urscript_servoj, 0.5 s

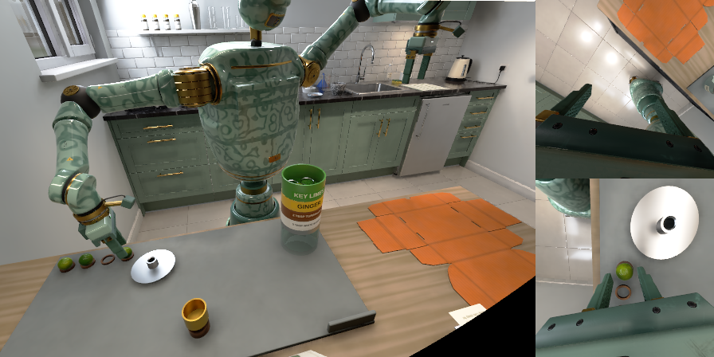R joints 100 124 -122 107 -112 76 -120, 153 -567 869, 4 17 -99, 99 -17 1, 43. L joints -8 135 18 96 164 -102 49, 424 392 1232, 0 0 -100, 0 -100 0, 110. Torso joints 356. Base. Camera 781 -557 1366, -66 55 -51, 64 77 -2
servoj([1.7491, 2.1695, -2.1332, 1.8694, -1.9541, 1.3180, -2.0924]) # right
rq_move(154) # right
servoj([-0.1453, 2.3540, 0.3147, 1.6789, 2.8664, -1.7749, 0.8515]) # left
rq_move(0) # left
set_torso([0.356])
set_base([0.000, 0.000, 0.0000])

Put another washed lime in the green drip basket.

servoj([1.7807, 2.1471, -2.2020, 1.8359, -1.9488, 1.2700, -2.0821]) # right
rq_move(174) # right
set_base([0.000, 0.000, 0.0001])
